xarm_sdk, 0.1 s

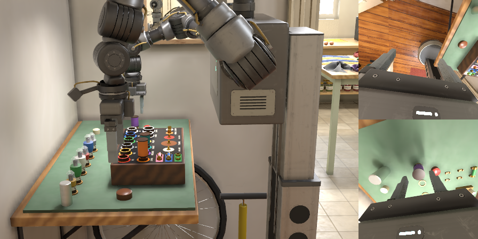R 434 -613 94, 0 0 -100, -100 1 0, 56. L 388 358 273, 0 0 -100, 0 -100 0, 110. Base. Camera 247 1381 644, 0 -96 -29, -100 1 -2
right.set_servo_cartesian([434.3, -613.4, 93.5, 179.9, 0.1, -90.4])
right.set_gripper_position(430)
left.set_servo_cartesian([387.9, 357.9, 273.4, -180.0, 0.0, 0.0])
left.set_gripper_position(850)
base.move(0.0, 0.0, 0.0)

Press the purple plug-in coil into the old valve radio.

right.set_servo_cartesian([434.2, -613.1, 93.1, 180.0, 0.0, -90.4])
left.set_servo_cartesian([387.8, 358.1, 273.3, -180.0, 0.0, 0.0])
base.move(-0.1, 0.0, 0.0)
